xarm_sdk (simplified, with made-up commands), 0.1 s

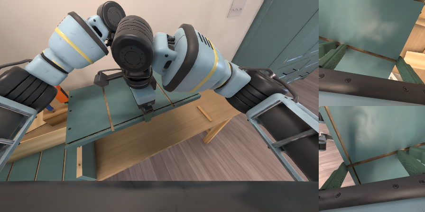R 429 64 282, 17 9 -98, 88 43 19, 110. L 559 129 284, -18 -8 -98, 88 44 -19, 110. Base. Head 0 50. Camera 185 0 563, 64 0 -77, 0 -100 0
right.set_servo_cartesian([428.6, 63.5, 281.6, 168.9, -0.2, 116.1])
right.set_gripper_position(850)
left.set_servo_cartesian([558.9, 129.3, 283.9, -168.9, -0.7, 116.3])
left.set_gripper_position(850)
base.move(0.0, 0.0, 0.0)
head.move(0.0, 50.0)

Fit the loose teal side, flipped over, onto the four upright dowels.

right.set_servo_cartesian([441.6, 68.0, 286.2, 164.9, -0.7, 115.2])
right.set_gripper_position(842)
left.set_servo_cartesian([545.4, 118.1, 285.9, -165.2, -0.2, 115.1])
base.move(0.0, 2.2, 1.0)
